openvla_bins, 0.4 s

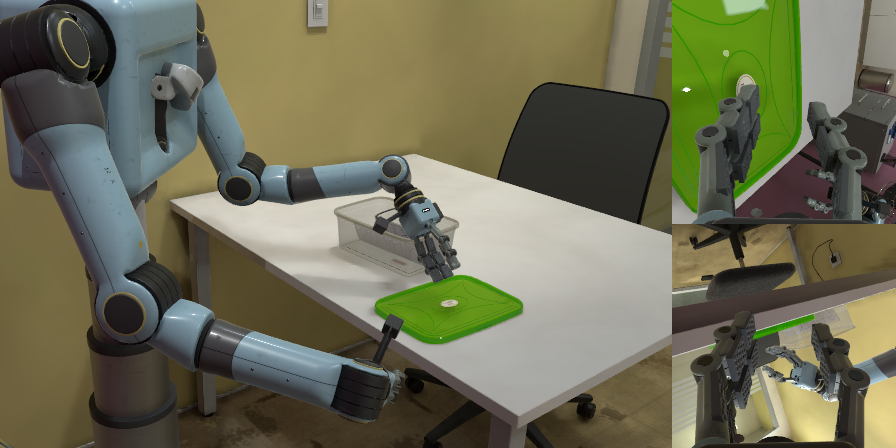R 64 247 1159, 14 12 98, -92 -36 18, 45. L 220 91 1396, 44 84 -31, 32 -47 -83, 40. Camera 647, 2 -94 -35

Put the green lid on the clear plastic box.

127 128 133 145 136 154 111 131 150 116 106 106 122 98
